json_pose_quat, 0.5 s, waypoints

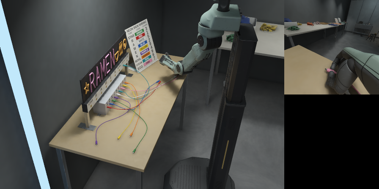R 237 -623 861, -2 -49 -87, -100 -1 3, 0, tips 23 41 128, 25 66 130, 8 53 77, -14 50 69. Base. Camera 230 1709 2305, 11 -80 -59, -99 -14 0
{"arm": {"position": [0.237, -0.623, 0.861], "rotation": [0.186, 0.689, -0.680, 0.168], "gripper": 0.000, "thumb": [0.023, 0.041, 0.128], "index": [0.025, 0.066, 0.130], "middle": [0.008, 0.053, 0.077], "ring": [-0.014, 0.050, 0.069]}, "base": [0.000, 0.000, 0.000]}

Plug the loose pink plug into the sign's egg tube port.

{"arm": {"position": [0.295, -0.605, 0.911], "rotation": [0.165, 0.768, -0.590, 0.185], "gripper": 0.001, "thumb": [0.023, 0.046, 0.126], "index": [0.026, 0.062, 0.128], "middle": [0.008, 0.054, 0.077], "ring": [-0.014, 0.052, 0.068]}}
